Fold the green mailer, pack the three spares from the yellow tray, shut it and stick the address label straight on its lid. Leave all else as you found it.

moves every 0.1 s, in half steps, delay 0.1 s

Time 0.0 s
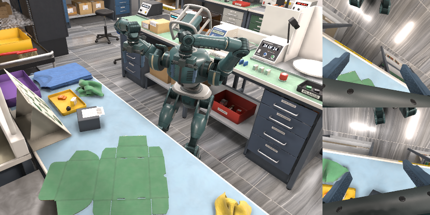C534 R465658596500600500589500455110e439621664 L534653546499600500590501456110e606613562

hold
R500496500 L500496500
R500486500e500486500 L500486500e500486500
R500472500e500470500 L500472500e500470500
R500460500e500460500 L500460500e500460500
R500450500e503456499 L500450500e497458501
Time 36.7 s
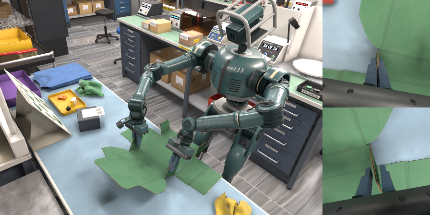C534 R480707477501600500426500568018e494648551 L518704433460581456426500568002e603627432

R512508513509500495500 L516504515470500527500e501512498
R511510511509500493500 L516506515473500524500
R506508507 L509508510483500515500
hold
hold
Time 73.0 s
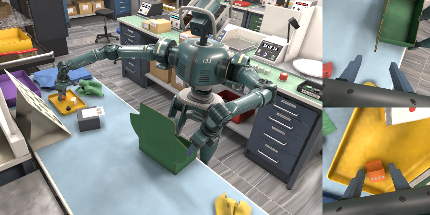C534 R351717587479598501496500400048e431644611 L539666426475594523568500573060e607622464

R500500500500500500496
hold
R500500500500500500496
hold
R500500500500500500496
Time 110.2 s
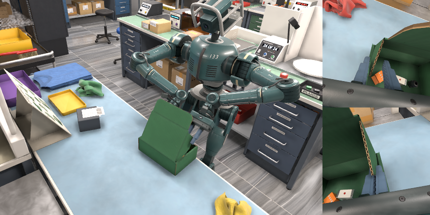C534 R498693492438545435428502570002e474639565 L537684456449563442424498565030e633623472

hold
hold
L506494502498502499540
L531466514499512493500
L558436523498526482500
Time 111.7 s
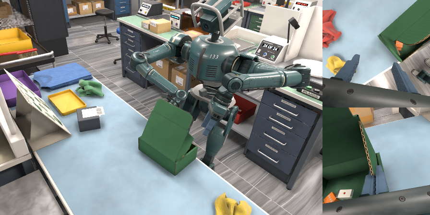C534 R498693492438545435428502570002e474639565 L547656444467593483521525595070e632607477

L431458483495560459500
L418472512496548466500
L407488545496534477500
L410504570498518488500
L415514584
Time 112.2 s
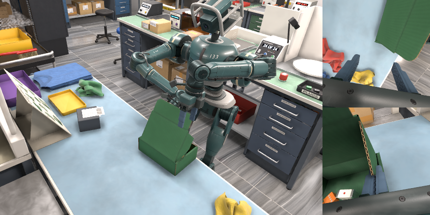C534 R498693492439545435428502569002e474639565 L526649448490599490565514574070e599602480

L416522591
L434526584499500502496
L478528560
L516532536e521492496
L529534524
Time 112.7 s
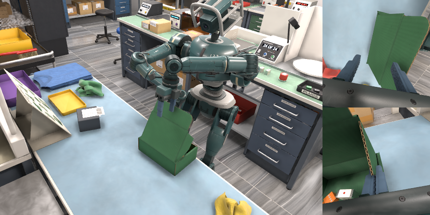C534 R498693492438545435428502569002e474639565 L511655468491599490566514574066e592601482

L523540522503498497500
L518550520508500490500
L516556515513500488500
L513556511516500487500
L508554507517500485500
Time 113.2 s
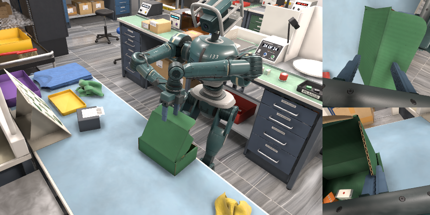C534 R498693492438543434428502569002e474639565 L516666473496600496566506575065e592605480

L499554497517500483500
L491554490517500483500
L487554484517502483500
L489544485517502485500
L495526491510500491500
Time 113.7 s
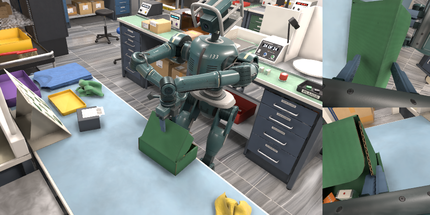C534 R498693492439544435428502569002e474639565 L515678472511599513566483573066e580617481

L498510495
hold
hold
R500498500499500502528
hold
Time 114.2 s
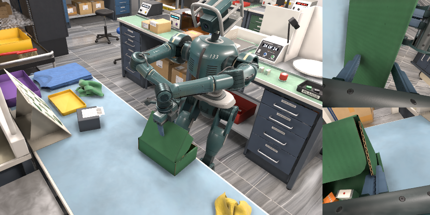C534 R498693492438545435428502570002e474639565 L514680471514598516565479573066e579618482

hold
hold
hold
hold
R500502500
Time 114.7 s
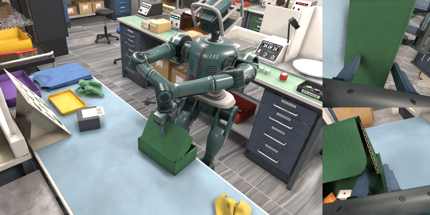C534 R498693492438544435428502570030e474639565 L514680471514598515565479573066e579618482

hold
R506496507e504488495
R523484524e513466488 Le501502498
R538472539e519452484
R542470545e519466486
R526474547504494495500e489472513 L501504498
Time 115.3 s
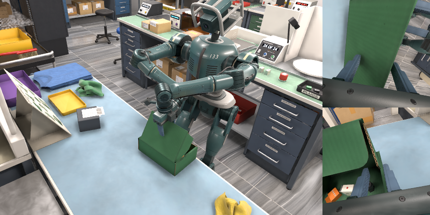C534 R503689498438544435428502569030e477632562 L514680471514598515565479573066e579618481

R484480556516474483500e429458581 L503506499497500503497
R448484561526456474500e391446650 L504508500493500506509
R429492547532448470500 L506510502493500506500
R426500524532448470500e424482681 L505510504494500504500
R425510479523456475500e460502616 L505510504494502504500
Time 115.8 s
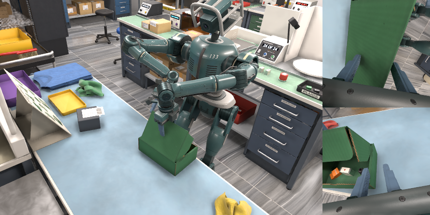C534 R495685511470566431411506544030e456622598 L515681471509599511566485574066e583616480

R425522435516464483500e492500531 L506510502493502506500
R429530414513470488500e509494473 L506512502495502507500
R432528411513474490500 L506512500496500505500
R436528412512478492500 L506512502494500504500
R444530413510478491500 L506512502494500504500e512490498
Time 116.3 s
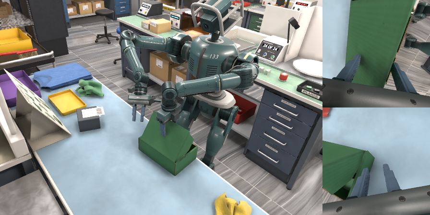C534 R474692491502578438403516517030e457623594 L516682472504600504567494574066e587615478

R462534412510476491500 L506512502496500505500
R498538409512476492500 L506512502496500505500
R534542408514476493500 L507512503494500504500
R566540416514476491500 L507514503494500504500
R582538434514478486500 L507512503497500503500
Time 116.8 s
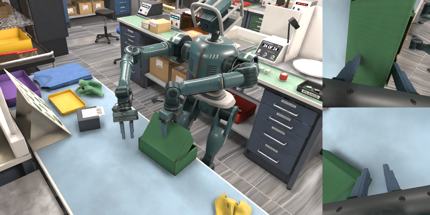C534 R474701467521583449403524499030e470640569 L517684474498600498567502574066e591612478

R584528462516484483500
R570518491515488478500 L504510500500500500500
R540506503510494485500 L507516503494500504500
L510526506488500508500
L513532510487500510500
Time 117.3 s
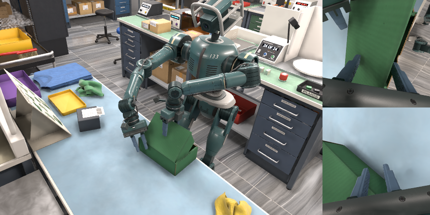C534 R488705463536584459407537493030e483646558 L518686475493599492567511573066e594611477

R500502500 L513536510490500509500
L512538509493500506500
L510538508
L509530506505498493500
R493496501501500503530 L507520503513498488514
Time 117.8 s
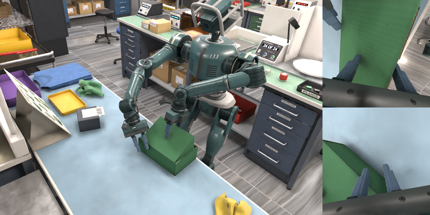C534 R488705463536584459407537493030e482646558 L520693477487598486566519572067e596612476

R461472512502498516500 L509518506521500480500
R425448526503498529500 L512518509527500476500
R414444550503496540500 L510516508523500479500
R419458573505496547500 L506514507517500485500
R430470590505496552500 L503512503513500488500
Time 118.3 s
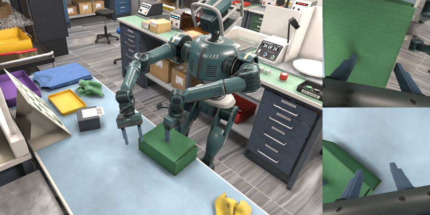C534 R473695471516591462401514491060e471632568 L522696479502600502567497574081e592617476

R436474597505498552500 L502512501511500489500
R437478600508496550500 L502510501507500492500
R437478598508496550500e480428565
R438478600507496552500e486438563
R438480600507496552500e479466569
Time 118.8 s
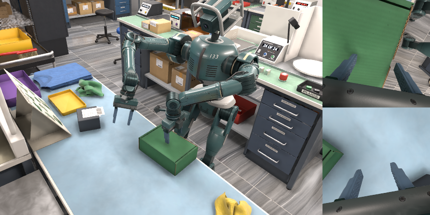C534 R456688497473590467406467488060e462613588 L522697479507599508567489574081e590619476

R437480600507498552500e470498574
R435480599507498552500e470514576
R435478599507498552500e473520578
R436486595508498550500e474532576 Le495498502
R450522577507498542500e480542550
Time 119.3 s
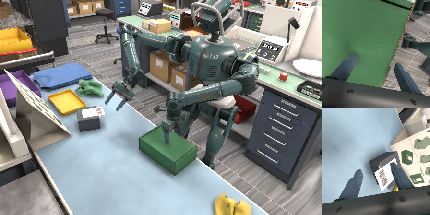C534 R438683527432567470435426482060e455616609 L522697479507599508567489574081e589619476

R466556553505498530500
R481546525502498516500
hold
R500502500
hold
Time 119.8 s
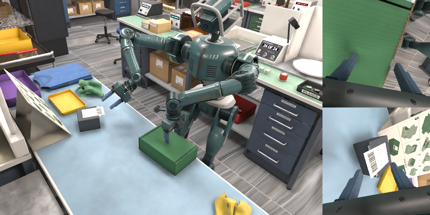C534 R433690534424557470446418480060e453622612 L522697479507599508567489574081e589619476

R498502499 L501500498503500499460
R484514496e497514503 L503468486507500505460
R470526494e494532504 L506436470509500514460
R464530492e495528502 L508440443515500527463
R466526489500500500460e498518495 L510466422521498539500
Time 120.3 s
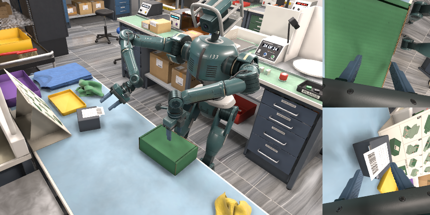C534 R428695533424558471446418480060e452627613 L523688473497599515568492573047e598617474

R478516489500500500460 L511486408525498545500
R493506495500500500460 L511488412522498543500
L506492447512498529500
L503498482
L498500499
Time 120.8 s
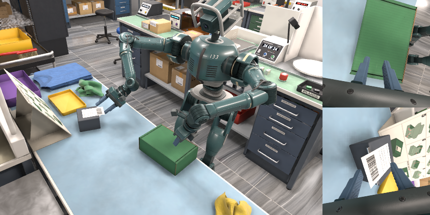C534 R425697532424557471446418479054e452628612 L526685456469590529568500573028e611626470

R500500500500500500460
R500500500500500500460
R500500500500500500464
hold
R500498500
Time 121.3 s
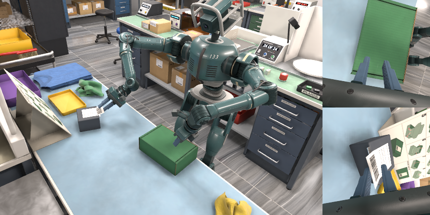C534 R425697532424558471446418479014e452628612 L525685456469591529568500573028e611626470

R496484499
R491470496
R487462495
R487462495
R491458496
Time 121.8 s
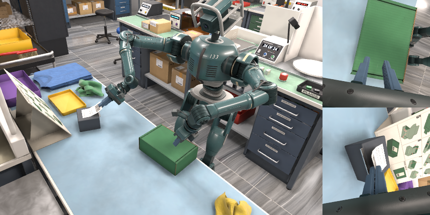C534 R423691531424558471446418479000e453625614 L525685456469591529568500573028e611626470

R493450497
R494438498
R496434499e506468513
R498456499
hold
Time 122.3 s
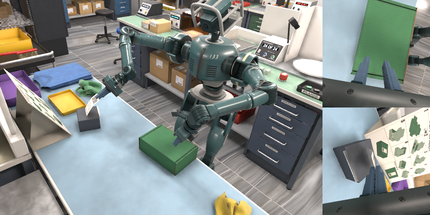C534 R422676530424557470446418480000e454619617 L525685456469591529568500573028e611626470

hold
hold
hold
hold
hold
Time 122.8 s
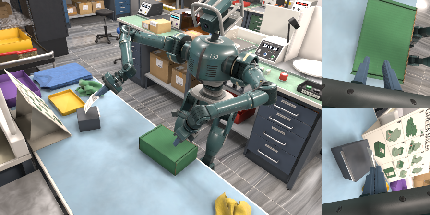C534 R422675530424557471446418479000e454619617 L525685456469591529568500573028e611626470

L501500503
hold
hold
hold
R544500477500494500500
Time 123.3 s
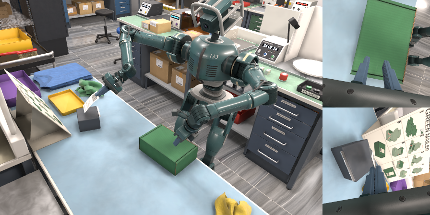C534 R422676530424557471446418479000e454619617 L526685456469591529568500573028e611626470

R588500451500488500500
R609498438500486500500e513486430
R609500438500486500500e517488425
R608500440500486500500e522488423
R608500440500486500500
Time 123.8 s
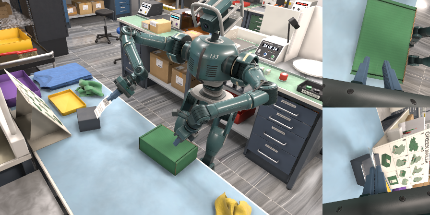C534 R445675517427557463449418474000e457616600 L526685456469591529568500573028e611626470

R606498439500486500500
R608500440500484500500
R605500441500484500500e542496422
R607498442500486500500e548496422
R606498439500486500500e554500425
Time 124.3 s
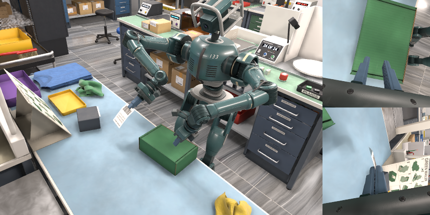C534 R473675501433557453453418467000e467615578 L525685456469591529568500573028e611626470

R608500440501484498500e557506428
R605500441500484500500e559506433
R605500441498486499500e565508435
R607500442498486499500
R605502443500486500500
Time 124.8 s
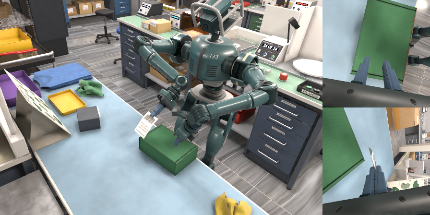C534 R505675483440557444458418461000e484617560 L526685456469591529568500573028e611626470

R586514452500488500500
R563524465500490500500
R533520481
hold
hold
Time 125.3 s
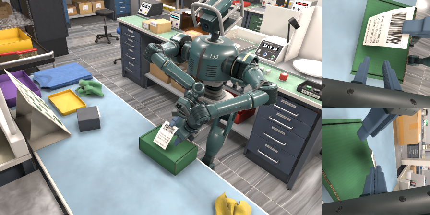C534 R519679475444557440461418458000e494621552 L526685456469591529568500573028e611626470

hold
hold
hold
hold
hold
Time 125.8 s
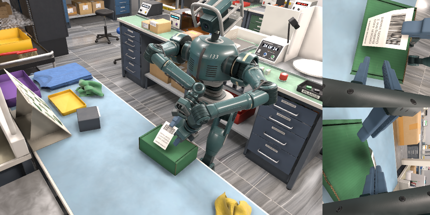C534 R519679475444557440461418458000e494621552 L526685456469591529568500573028e611626470

R499510502
R501522503
R506528507
R509526510
R512524513
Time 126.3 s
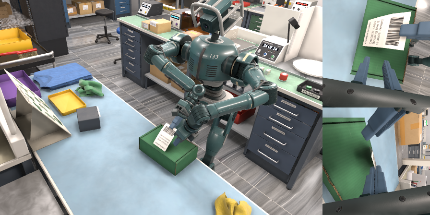C534 R520684476444557440461418458000e495624551 L526685456469591529568500573028e611626470

R512524513
R511526511
R507526509 L494502504
R506526507 L466510532
R506528507 L437522561
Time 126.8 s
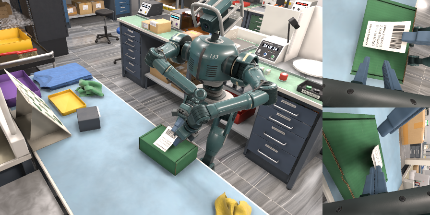C534 R522690479444557440461418458000e496628550 L523686459469591529568500574028e609626470

R504530506 L437542561
R503528503 L455554542
R502518501 L479554520e480518503
R500504500500498500516 L493542506e491516501
R498496499 L500524500e494508500
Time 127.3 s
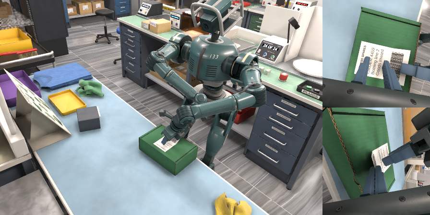C534 R523696480444557440461418458000e497631549 L513697468469591529568500573028e600631471

R497492497500500500500
R497492497
R499492497
R508496512501500498500
R519496529501498496500
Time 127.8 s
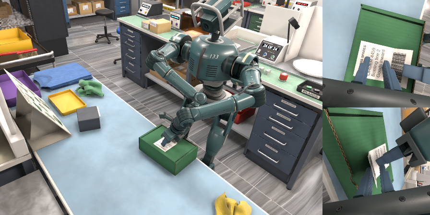C534 R523694480444557440461418458016e496630550 L513698469468591528568501573028e601630471

R511492543503496486500
R491484550505494476500
R460476557509488461500
R437468561514484449534 L502506501
R415462563517488453500 L507490505
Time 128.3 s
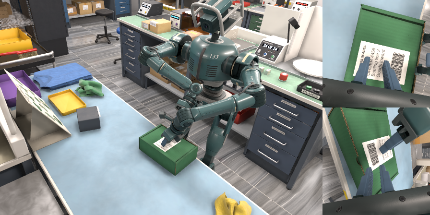C534 R518689495468574440444434449019e475625565 L513698469468590528568501573028e601630471

R404462563519492464500e397476640 L515472512
R398466563520494478500e427476628 L525468525
R391466562520498487500e446482619 L532480534
R390470560522500489500e462490606 L526506527
R388470559523500490500e472494597 L516524515
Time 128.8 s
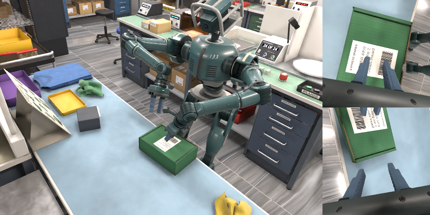C534 R494680510486587452435455438050e456620599 L518693474469591528568501573028e608626470

R388470559523500492500e482498583 L507532505
R396472555523498492500e489496571 L501528503
R436482537 L499518502497500503500
R478494513 L499510502493500506500
R498502499502500501500 L500510500493500508500
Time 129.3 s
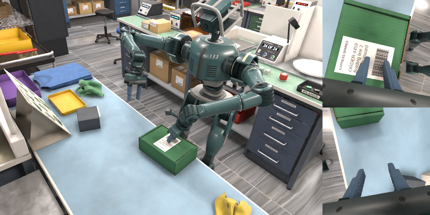C534 R471673523493594466433470432050e454620614 L519698475466591526568504574028e609628470

L500510500493500506500
L500510500494500504500
hold
hold
hold
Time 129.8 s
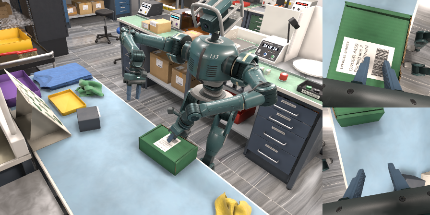C534 R471674523493594466433470432050e454620613 L519698475463590523567509573028e611627470

hold
R499502497
hold
hold
R499500497
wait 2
R498502499500500500510 L503466499500502500500
L509424495502500501540
L526402484506500507540
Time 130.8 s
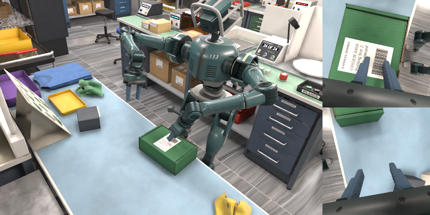C534 R470674522493594467433470432060e454620613 L520691475463590523568509573029e613625470

R502498501 L547412474510500508540
L560424464515500512540
L566434459516500513533e574500508
L571438457516500513500
L568442460515500512500
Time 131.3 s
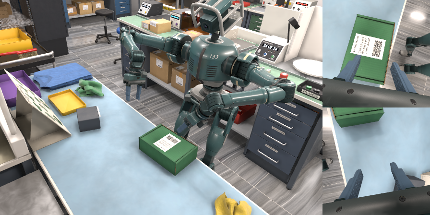C534 R471674522493594466433470432060e454620613 L538669464453581535566506574078e632624471

L543464474510500508500
L514488491
L500500500
hold
hold
